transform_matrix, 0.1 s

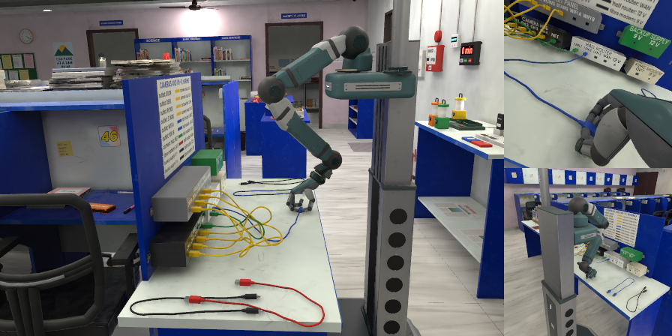R 251 92 -3, 5 35 -93, 99 -14 0, 4, tips 18 32 106, 19 59 108, 6 43 70. Base. Camera 304 1572 546, 8 -97 -24, -100 -8 -3
matrix: 0.133 0.990 0.047 0.251 0.925 -0.141 0.354 0.092 0.357 -0.004 -0.934 -0.003; gripper: 0.004; thumb: 0.018 0.032 0.106; index: 0.019 0.059 0.108; middle: 0.006 0.043 0.070
base: 0.000 0.000 0.000

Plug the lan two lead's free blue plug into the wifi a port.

matrix: 0.100 0.994 0.035 0.252 0.938 -0.106 0.331 0.092 0.333 0.000 -0.943 -0.003; gripper: 0.002; thumb: 0.018 0.033 0.105; index: 0.019 0.056 0.106; middle: 0.006 0.043 0.068
